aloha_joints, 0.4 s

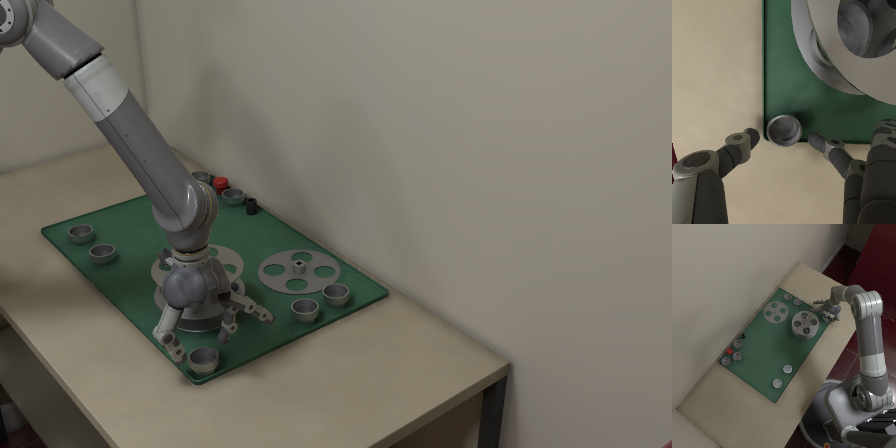R joints 9 47 -8 100 3 39 -66, 602 -150 64, 2 1 -100, 86 50 2, 65, tips 0 -45 176, 30 120 161, 0 43 178, -30 124 157. Torso joints 841. Base. Camera 653 -1401 999, 13 86 -49, 99 -15 0
[0.166, 0.813, -0.146, 1.746, 0.051, 0.678, -1.155, 0.43, 0.000, -0.045, 0.176, 0.030, 0.120, 0.161, 0.000, 0.043, 0.178, -0.030, 0.124, 0.157, 0.841, 0.000, 0.000, 0.000]

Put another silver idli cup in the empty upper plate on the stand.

[0.167, 0.825, -0.143, 1.742, 0.054, 0.667, -1.153, 0.37, 0.000, -0.040, 0.176, 0.030, 0.125, 0.156, 0.000, 0.038, 0.178, -0.030, 0.124, 0.157, 0.840, 0.000, 0.000, 0.000]
